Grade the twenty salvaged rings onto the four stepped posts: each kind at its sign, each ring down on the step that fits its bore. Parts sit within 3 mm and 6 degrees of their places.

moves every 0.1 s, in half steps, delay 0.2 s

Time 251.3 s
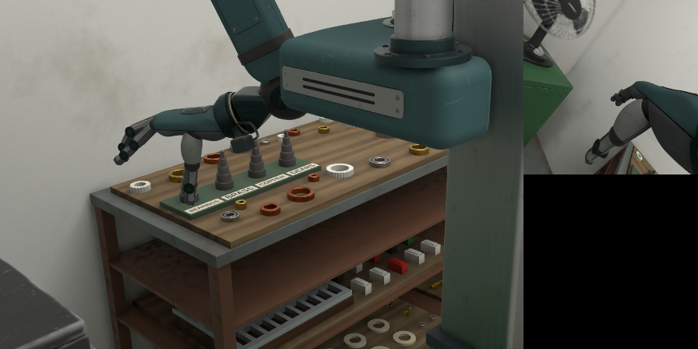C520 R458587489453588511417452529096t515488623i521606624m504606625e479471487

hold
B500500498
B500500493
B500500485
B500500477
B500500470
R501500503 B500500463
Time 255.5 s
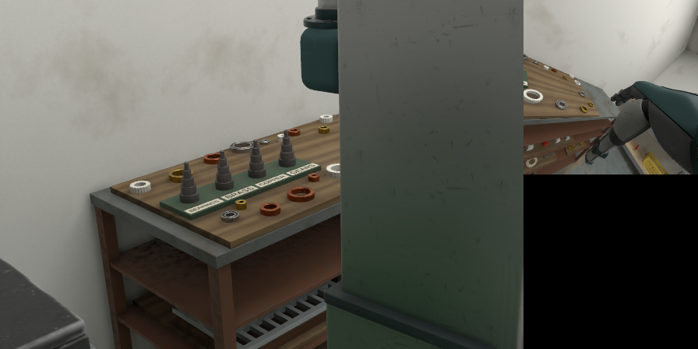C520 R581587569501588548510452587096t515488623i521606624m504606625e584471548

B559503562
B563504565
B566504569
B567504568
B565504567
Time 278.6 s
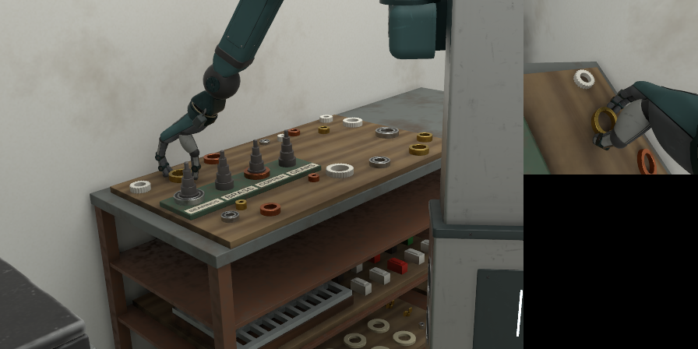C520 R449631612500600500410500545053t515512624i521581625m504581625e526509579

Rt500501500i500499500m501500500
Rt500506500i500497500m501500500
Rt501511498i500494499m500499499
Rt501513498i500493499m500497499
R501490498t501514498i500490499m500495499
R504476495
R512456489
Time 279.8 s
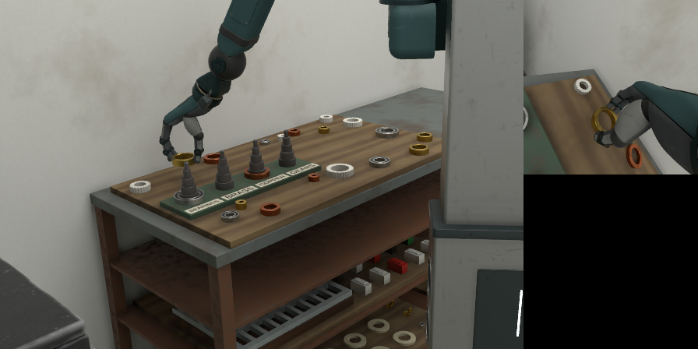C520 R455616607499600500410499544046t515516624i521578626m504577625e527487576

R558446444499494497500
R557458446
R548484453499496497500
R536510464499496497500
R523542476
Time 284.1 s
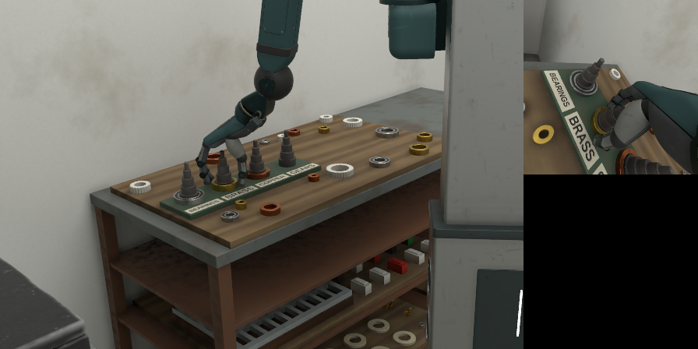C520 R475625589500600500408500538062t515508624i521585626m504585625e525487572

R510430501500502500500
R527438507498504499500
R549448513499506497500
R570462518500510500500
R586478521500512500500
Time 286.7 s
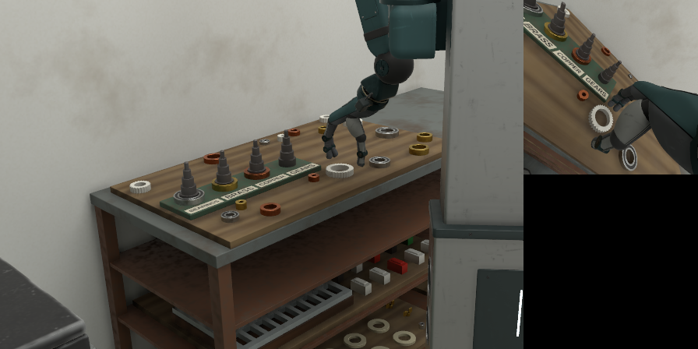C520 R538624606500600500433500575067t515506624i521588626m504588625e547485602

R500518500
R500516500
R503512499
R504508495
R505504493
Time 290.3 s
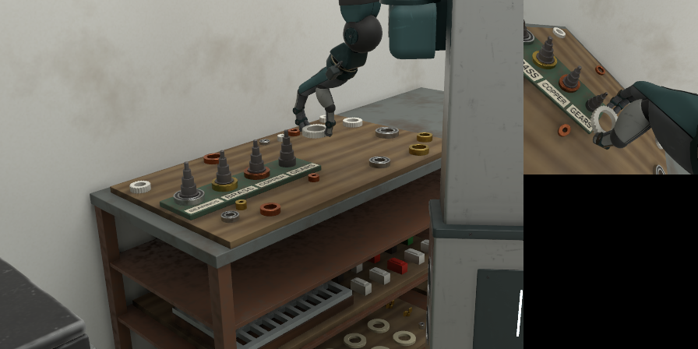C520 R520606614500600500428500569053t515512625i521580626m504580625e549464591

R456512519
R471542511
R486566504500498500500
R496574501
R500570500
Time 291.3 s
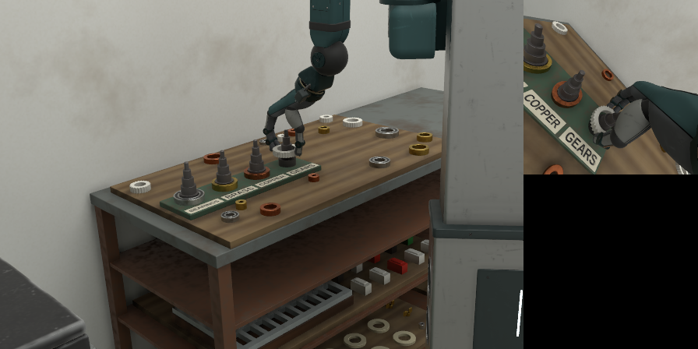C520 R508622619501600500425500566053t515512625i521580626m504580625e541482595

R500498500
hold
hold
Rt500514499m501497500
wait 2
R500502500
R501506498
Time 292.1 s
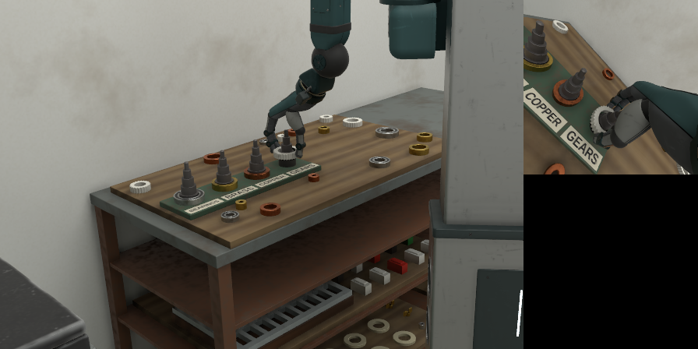C520 R508622619500600500425500566053t515512625i521580626m504580625e541482595

R501508498
R500510500
R502510501
R502510501
R500510500
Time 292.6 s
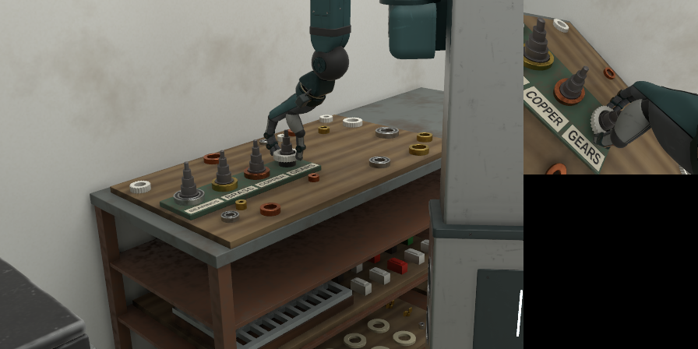C520 R508625619500600500425500566053t514512625i521580626m504580625e540484595

R500510500
R500512500
R500510500
R500506500
hold
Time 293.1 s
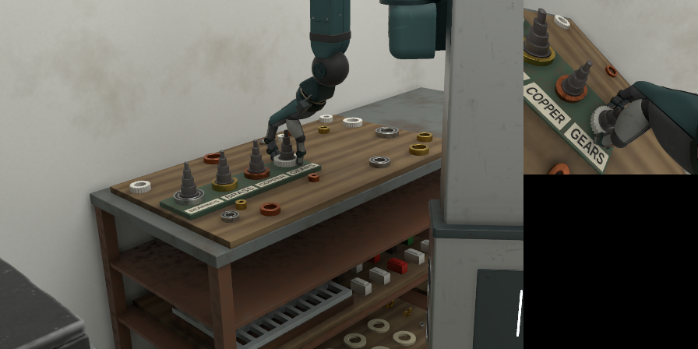C520 R508628619500600500425500566053t514512625i521580626m504580625e540487595

hold
Rt501507500i500495500m500498500
Rt500501500i500500501m500500501
Rt500498500i500502500m500502500
Rt500496500i500504500m500504500
Rt500497500
hold
R502494501t500496500i500508500m500506500
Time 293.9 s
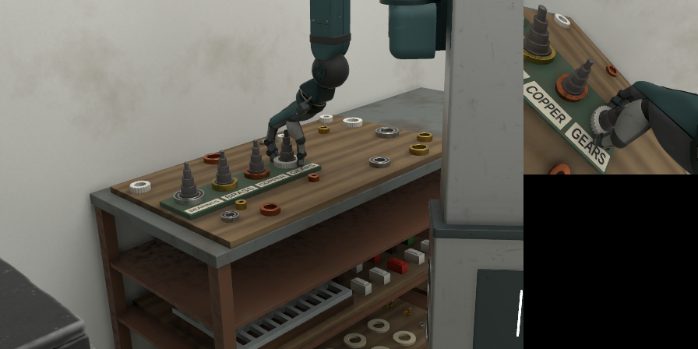C520 R508628619500600500425500566058t514509625i521582626m504583626e540488595

R502484501i500509499
R506466502500502500500t501503500i500498500m500496500
R516448503500504500500t501503500i500498500m500495500
R535444508500508500500i500496500
R557452513500512500500t500503500i500497500m500498500
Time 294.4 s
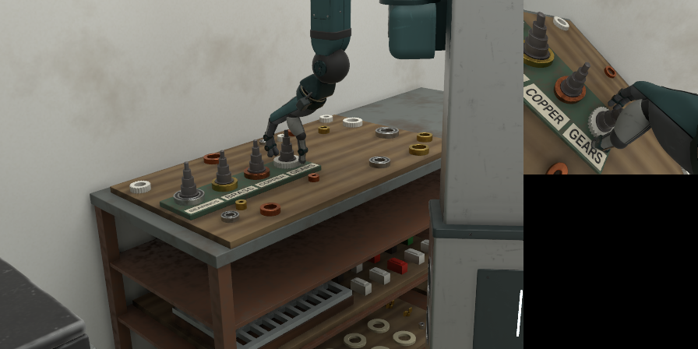C520 R509623619500600500426500567064t515507625i521587626m504585626e542481595

R576466518500516500500
R592480521500520500500i500496500
R603492525500524500500t500500499i500500499m500499500
R609500527500526500500t500504499i500497499m500497499
R608504529501526498500t500501500m500499500
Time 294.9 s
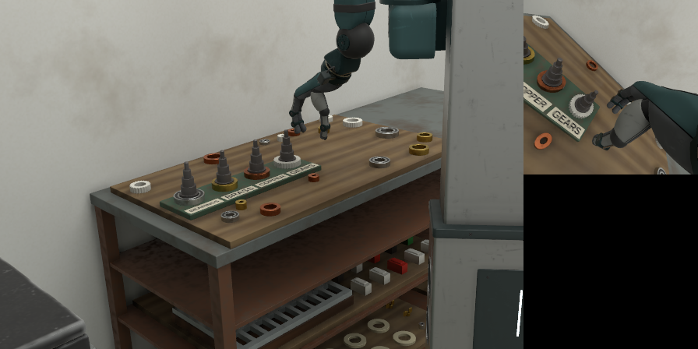C520 R528613623499600500436499577056t515511625i521582626m504582626e553472601

R609508527501528498500t500501500i500499500
R611510528500530500500m500501500
R612510526500530500500
R611510528501530498500
R611510528501530498500
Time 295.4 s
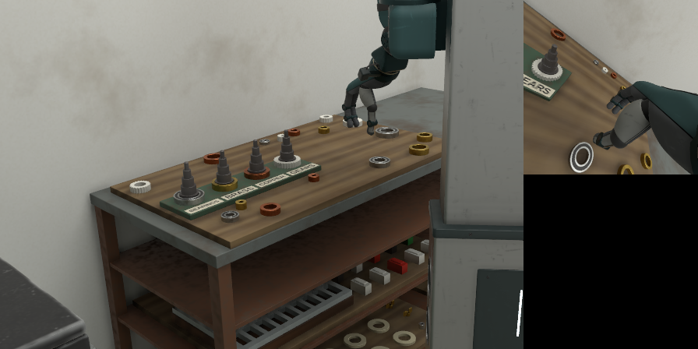C520 R556614630499600500459500591053t515512624i521581625m504581625e571474613

R603518525499530497500
R588530520500526500500
R565534514501518498500
R535530508501508498500
R516522503
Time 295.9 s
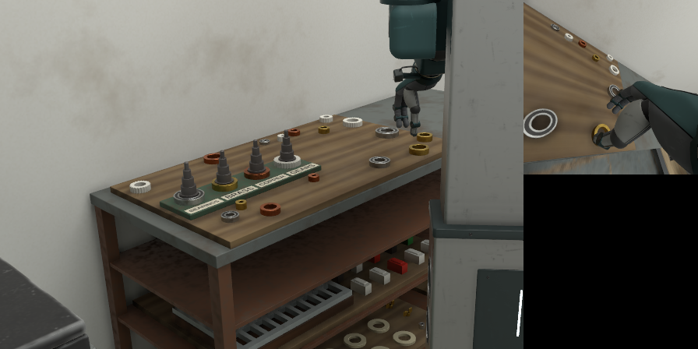C520 R581620636499600500484500599054t515513624i521581625m504581625e589481620

hold
hold
hold
hold
R500514500
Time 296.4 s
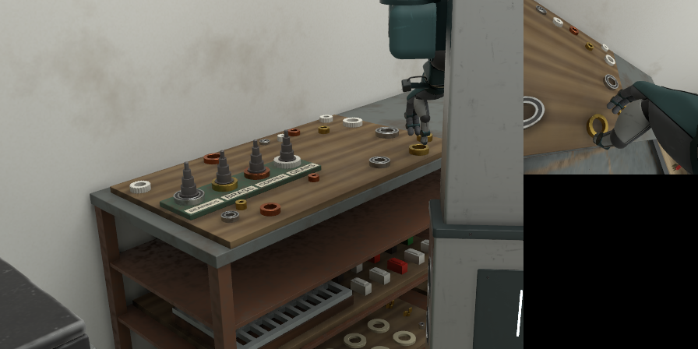C520 R585623637500600500486500599054t515513624i521581625m504581625e591483621

R500526500
R500530500
R500526500
R501518498
R500510500
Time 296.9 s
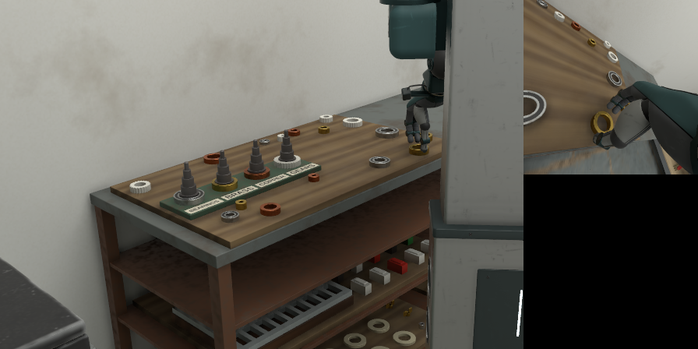C520 R585629637500600500486500599054t515513624i521581625m504581625e590489623

hold
hold
Rt500505500i500495500m500495500
hold
Rt500505500i500495500m500495500
Rt500504500i500496500m500495500
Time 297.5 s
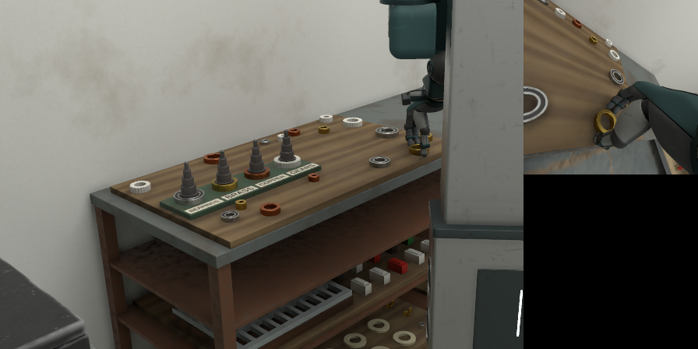C520 R584631637500600500486500599049t515514624i521579625m504579625e590491623

Rt500504500i500496500m500495500
Rt500504500i500496500
Rt500502500i500499500m500500499
Rt500508499i499497500m500499500
Rt501513498i499494499m500497499
hold
Rt501513497i500491498m500493498
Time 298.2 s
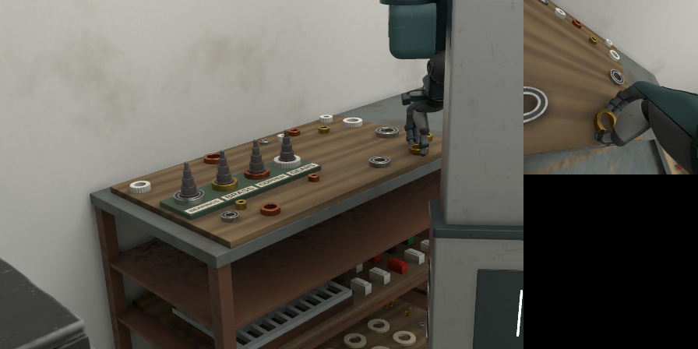C520 R584631637500600500486500599040t515519624i521574625m504574625e590491623

R500490500
R497476497t500513498m500494499
R480460491500494500500
R457450483500488500500
R432456470500480500500
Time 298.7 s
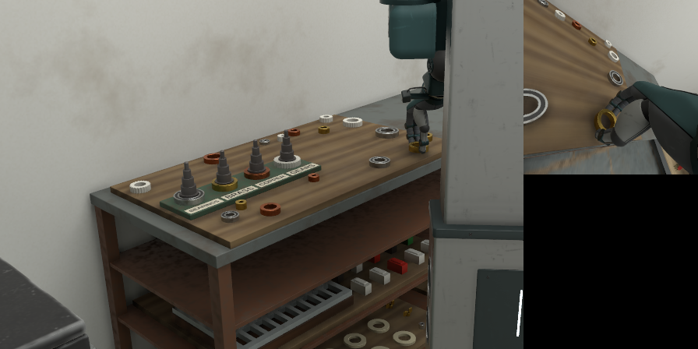C520 R584627636500600500485500599039t515519624i521573625m504573625e589486622

R414466462500472500500
R404474460500468500500
R399478457500468500500
R397480456499468502500
R395480455499468502500
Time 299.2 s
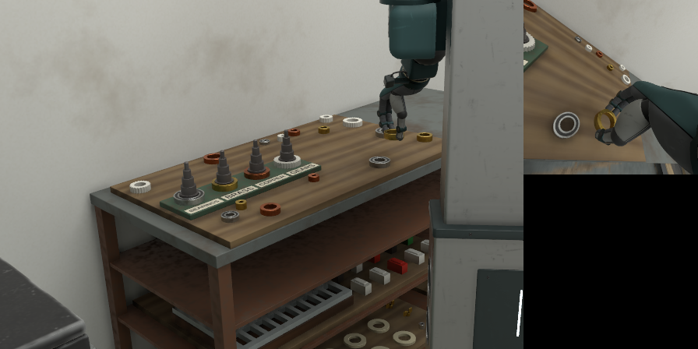C520 R564617627501600500463500593039t515519624i521573625m504573625e570477614

R395480455499468502500
R396482453499468502500
R396480453499470502500
R397480454498472499500
R397480456498472499500
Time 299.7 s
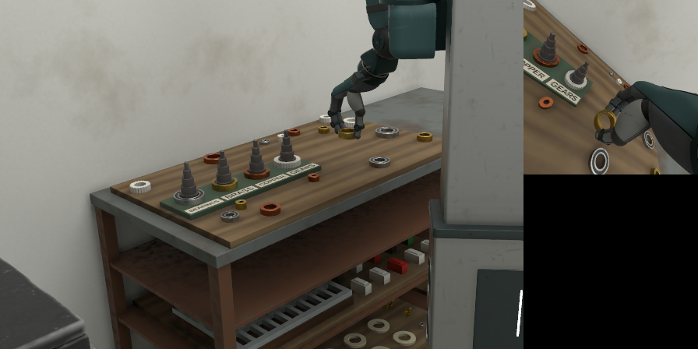C520 R537612616500600501437500578039t515519624i521573625m504573625e552471599

R397480454499472502500
R396480453499474502500
R398480452499476502500
R397478454499478502500
R397478454499478502500
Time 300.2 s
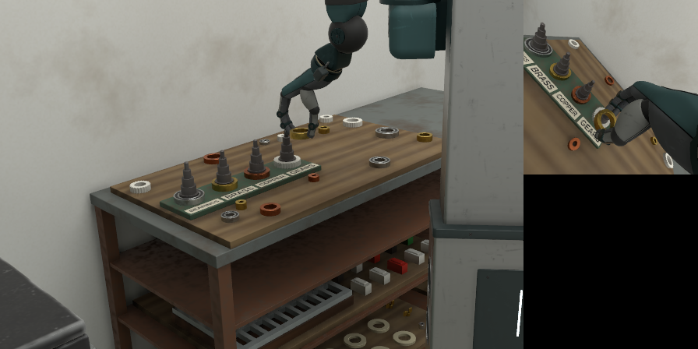C520 R510607604501600500420500559039t515519624i521573625m504573625e541466584

R400480453500478500500
R402482453500480500500
R413486459499484502500
R429494467499488502500
R455516478
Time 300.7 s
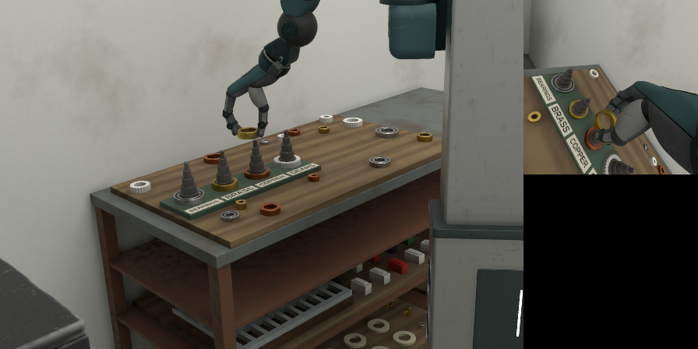C520 R483602593501600500409500543039t515519624i521573625m504573625e534466572

R477540488499496502500
R491560495
R499568497
R503556499
R503534499
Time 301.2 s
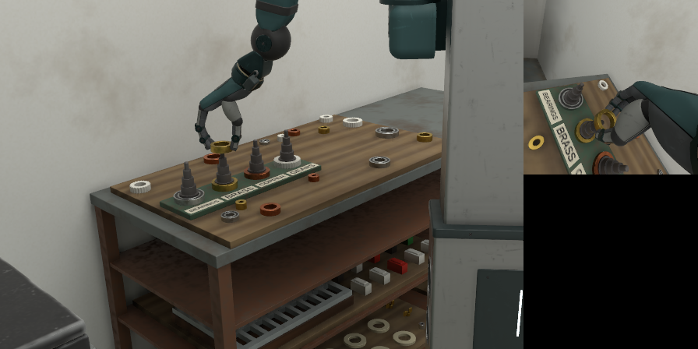C520 R475612589500600500408500538039t515519624i521573625m504573625e528477571

R501514498500500500500
R503504499
hold
hold
hold
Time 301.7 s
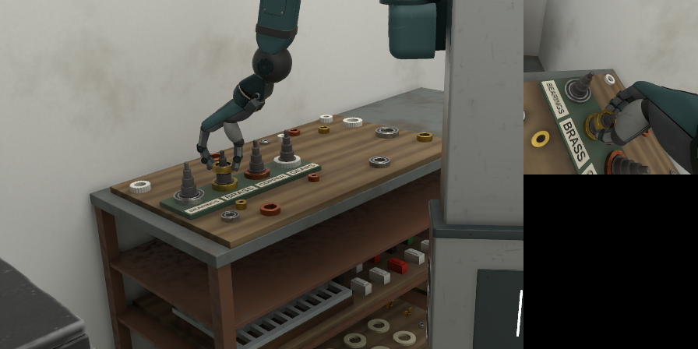C520 R475619589500600500408500538039t515519624i521573625m504573625e527481571

R498502499
R499504497
R501506498
R500508500
R500510500
R500510500
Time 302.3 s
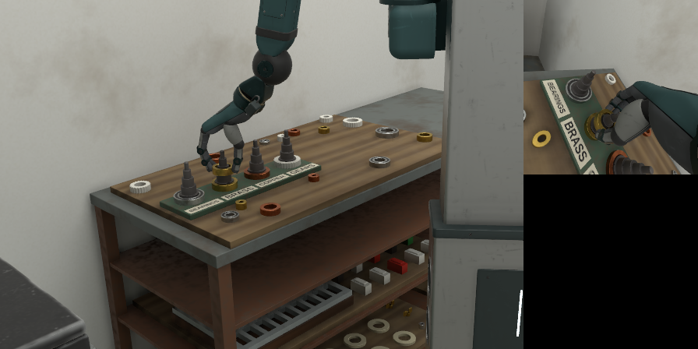C520 R475620588500600500407500538039t515519624i521573625m504573625e526483571

R500510500
R500510500
R500510500
R500510500
hold
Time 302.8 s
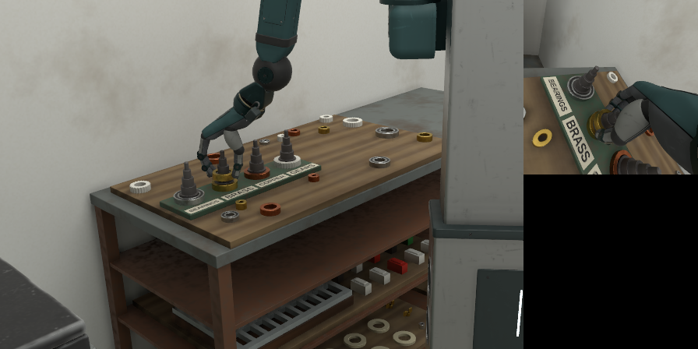C520 R475623588500600500407500538039t515519625i521573625m504573625e525486572

hold
Rt501510498i500494499m500496499
Rt500503500i500498500m500499500
Rt500499500i500501500m500501500
Rt500497500i500503500m500503500
Rt500497500i500504500m500504500
hold
Ri500501500
hold
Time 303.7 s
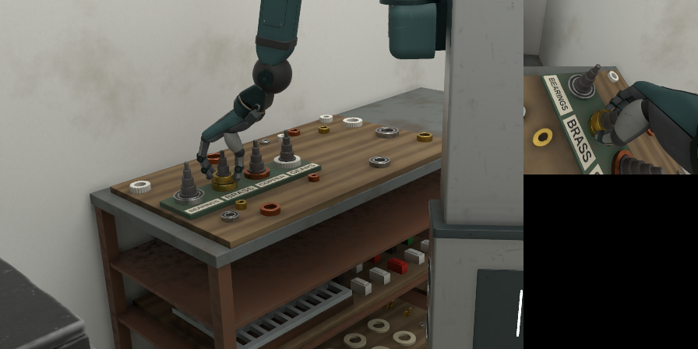C520 R475624588500600500407500538045t515516625i521576625m504576625e525486572

Rt500496500i500504500m500505500
R502490501i500505500
R501478504
R499464516500502500500
R495456532500506500500
R492462552500510500500
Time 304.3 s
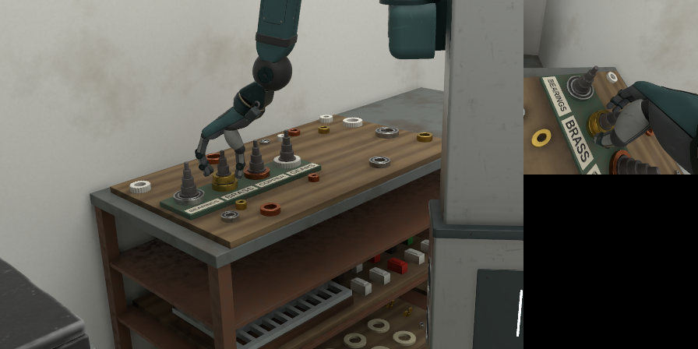C520 R475621589500600500408500538055t515512625i522581625m504582625e527482572

R488472572500512500500
R485486586500514500500
R484496596500514500500
R484504600500514500500
R486510601500514500500
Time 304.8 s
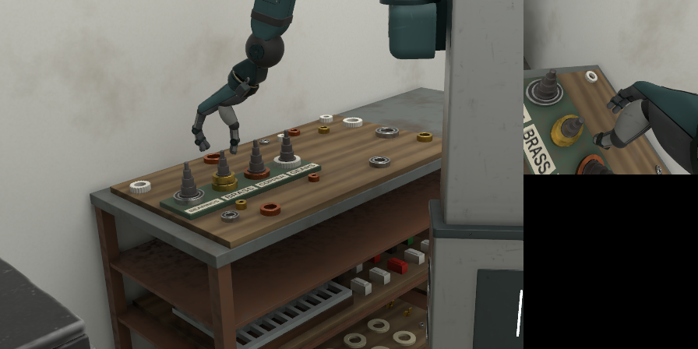C520 R471613607500600500412500548055t515512625i522582625m504582625e531481580

R486514601502514501500
R486518597502512501500
R489526581502510501500
R494534561502508501500
R498532537
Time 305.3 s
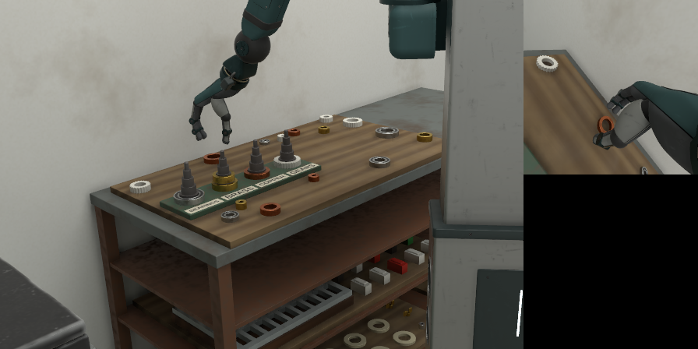C520 R466617633500600500419501558055t515512625i522582625m504582625e534494590

R499524515
R501512504
hold
R502500501499502502500
hold
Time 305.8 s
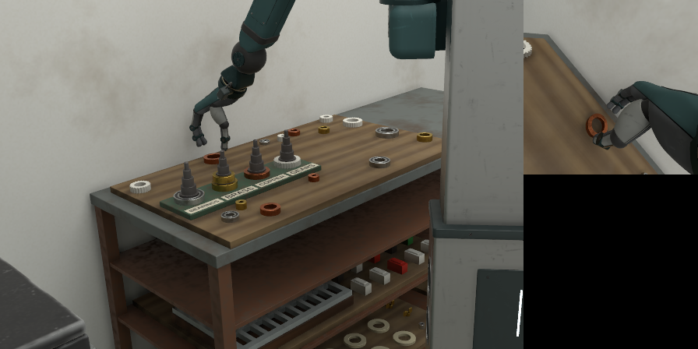C520 R466623639500600500420500560055t515512625i522582625m504582625e534501592

R500500500500500500500
hold
R501502498
R501514498
R501526498
R500530500
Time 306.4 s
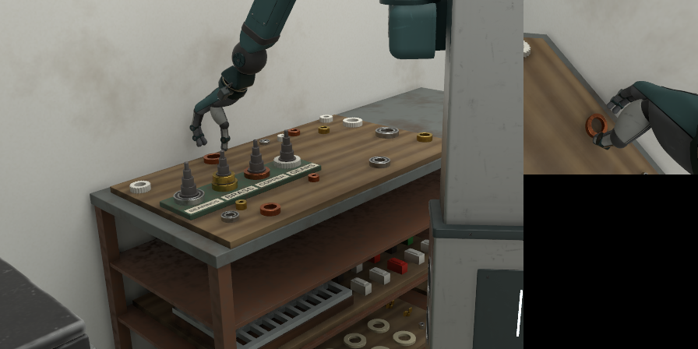C520 R466624639500600500420500561055t515512625i522582625m504582625e534502592

R500526500
R500518500
R500510500
R500504500
hold
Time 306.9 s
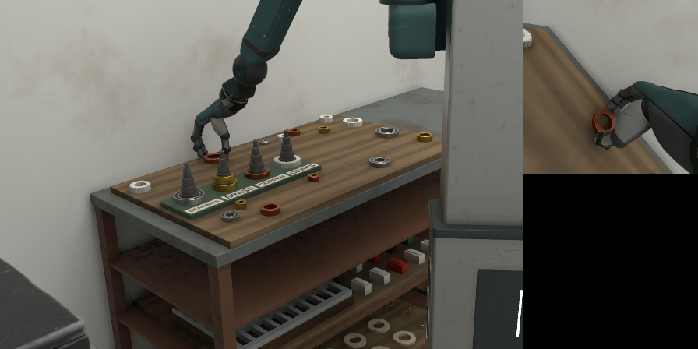C520 R466630639500600500420500561055t515512625i522582625m504582625e534508592

Rt500506500i500495500m500495500
hold
Ri500495500m500495500
Rt500505500i500495500m500495500
Rt500499500i500496500m500495500
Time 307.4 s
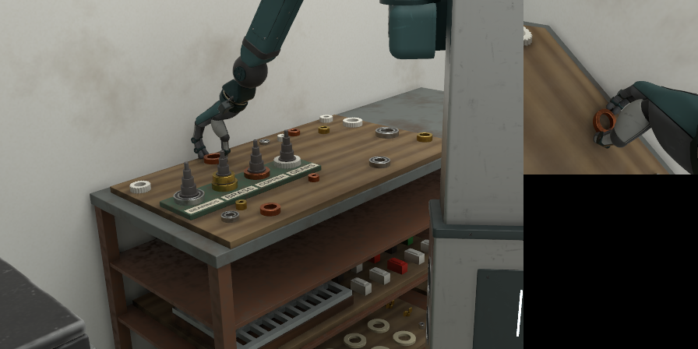C520 R466631639500600500420500561047t515516625i521578625m504578625e534508592

Rt500502499i500499500m500500499
Rt501507499i499497500m500500499
Rt501514498i499494499m500498499
R500498500i499493499
R503488499t501513498i500490499m500495500
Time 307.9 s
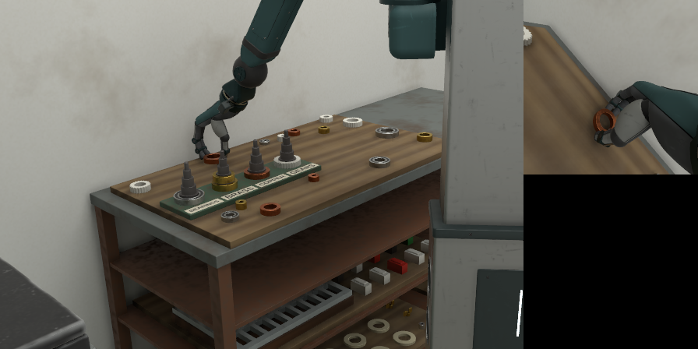C520 R466631639500600500420500561043t515518624i521576625m504575625e534508592

R504474495
R513456481500498500500i500490498
R524442466
R537436447500496500500
R549438432500496500500
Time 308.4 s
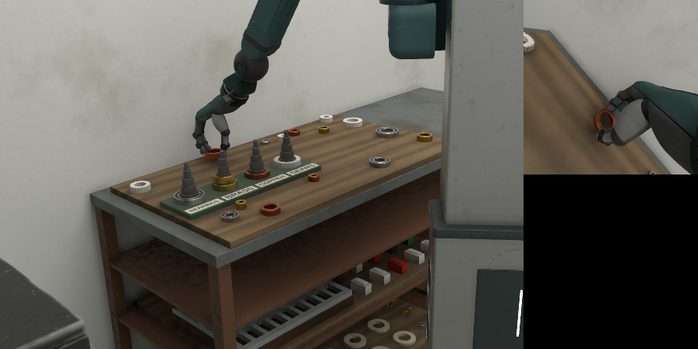C520 R468624637500600500420500560041t515519624i521575625m504574625e534497591

R554444423498494499500
R555450422499494497500
R557452420499494497500
R555454422498494499500
R547464432498494499500
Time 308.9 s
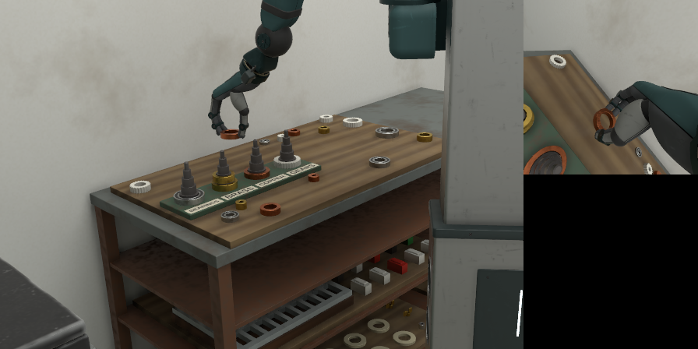C520 R481609618500600501417499556040t515519624i521575625m504574625e537473584

R538482445499494497500
R523510465
R510538482
R503560492
R501566498
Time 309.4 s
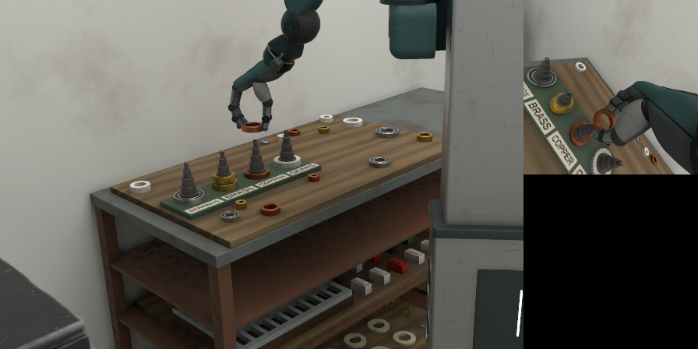C520 R491605604500600500415500553040t515519624i521575625m504574625e537468580

R500554500
R500534500
R501516498
hold
R500498500
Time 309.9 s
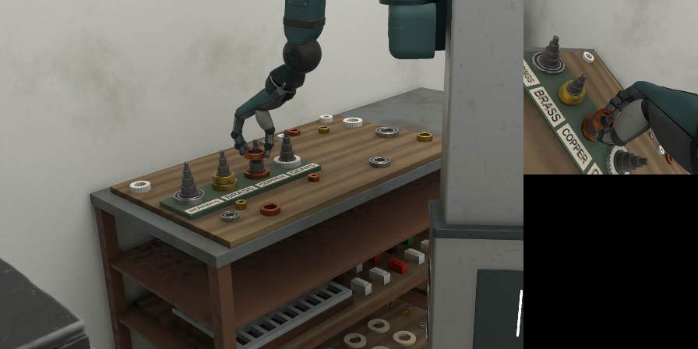C520 R491618604500600500415501553040t515519624i521575625m504574625e533479583

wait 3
R500500500t500513498m501496499
R503502499
R503506499
R501508498
R500510500
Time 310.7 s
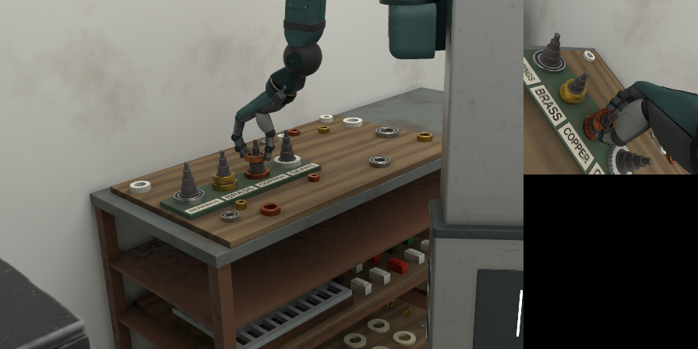C520 R492619604500600500415500553040t515519625i521575625m504574625e533480583

R500510500
R500510500
R500510500
R500510500502500501500
R500510500
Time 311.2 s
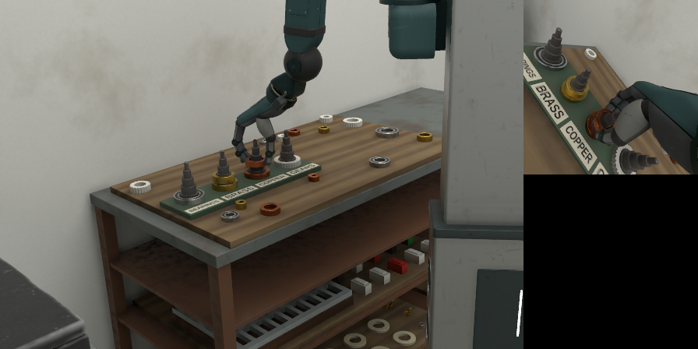C520 R491622604500600500415500553041t514519625i521575625m504574625e532483583

R501508498
R501504498500500500500
hold
R502500501
Rt502514498m500495498
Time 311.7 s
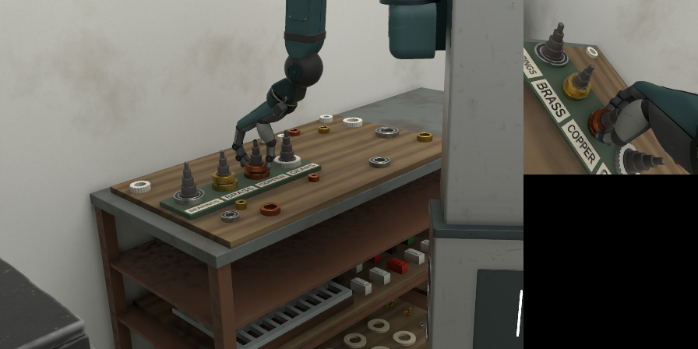C520 R492624604500600500415500552040t514519625i521574625m504574625e532484583

Rt501507499i500496499m500498499
Rt499500500i499500500m500500501
Rt500498500i500502500m500502500
Rt500496500i500504500m500504500
hold
Ri500502500
Rm500502500
Rm500501500
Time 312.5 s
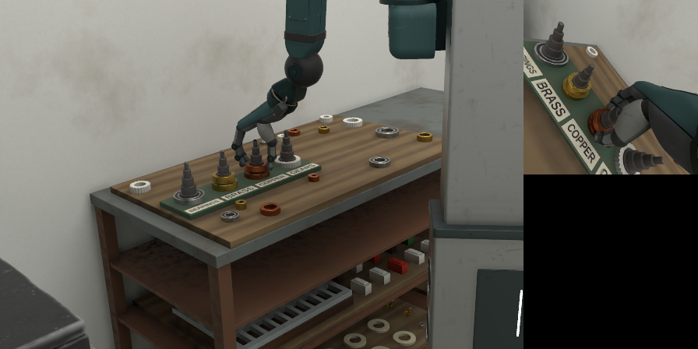C520 R492624604500600500415500552049t514514625i521579625m504578625e532484583

R500494500t501496500i500504500m500505500
R500482500m500504500
R500460500t500496500i500505500m500505500
R504436501
R509430511500504500500
R520440528500508500500t500499500
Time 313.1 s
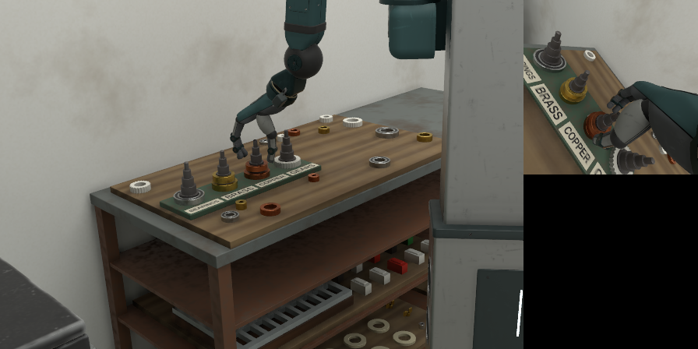C520 R492616604500600500415500552059t515510625i521584625m504584625e534477582

R532456549500512500500
R546472569500518500500
R555488585498522499500
R562504591499524497500
R562512596500524500500
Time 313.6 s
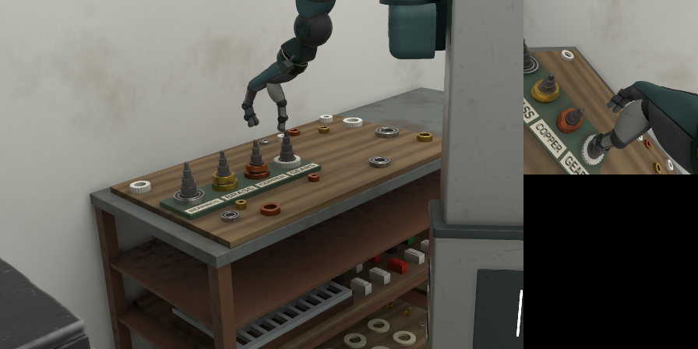C520 R501605618500600500423500564060t515509625i521584625m504584625e543467588

R564518596502524501500
R566522597500524500500
R566522597500522500500
R567522595502522501500
R567522595502522501500
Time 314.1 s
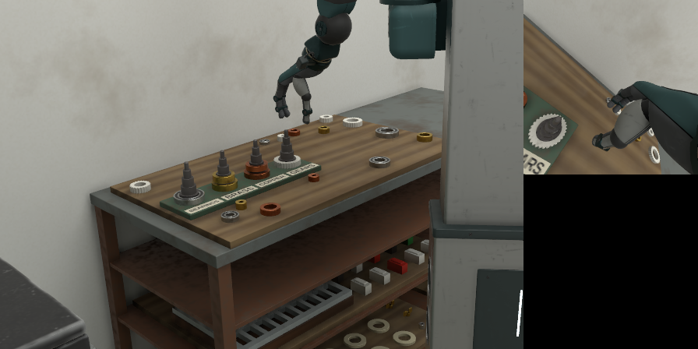C520 R517610643500600500439500579060t515509625i521584625m504584625e554473602

R566522597500520500500
R565522594501520498500
R565522594502520501500
R565520594502518501500
R565520594500518500500
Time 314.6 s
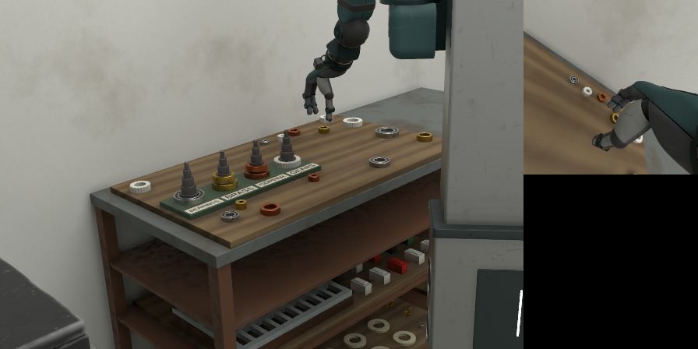C520 R534616669500600500456500590060t515509625i521584625m504584625e565483613

R565522592500516500500
R564522590502516501500
R559518582502514501500
R545514564502510501500
R530510542503506499500
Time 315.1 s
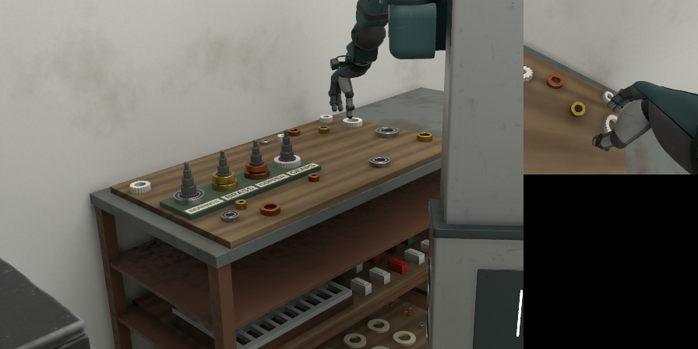C520 R550622693500600499470501595060t515509625i521584625m504584625e576495621

R517504523
hold
R504500501
hold
hold
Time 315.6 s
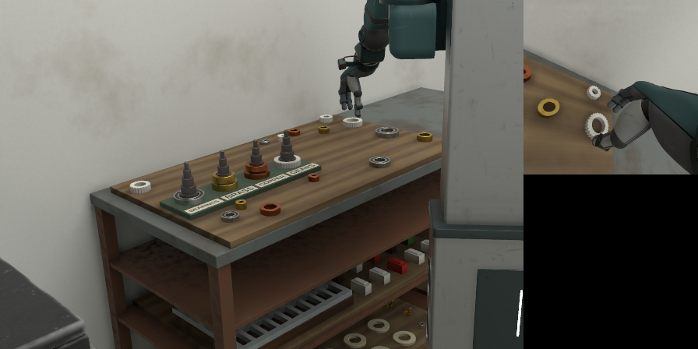C520 R554623699500600500473500596060t515509625i521584625m504584625e579499622

R500514500
R499528497
R499530497
R500526500
R500518500
R501512498
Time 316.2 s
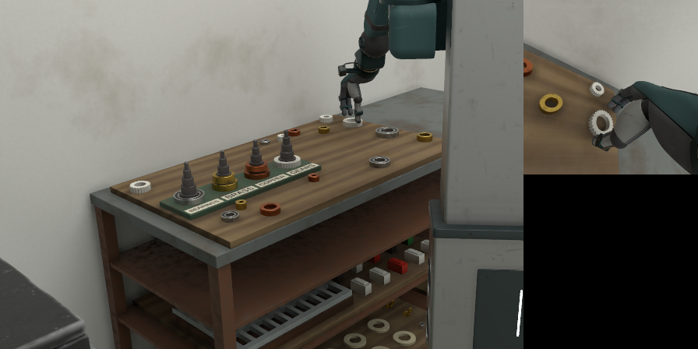C520 R554629699500600500473500596060t515509625i521584625m504584625e579505622

hold
hold
Rt500505500i500495500m500494500
Rt500510500m500490500
Rt500505500i500495500m500495500
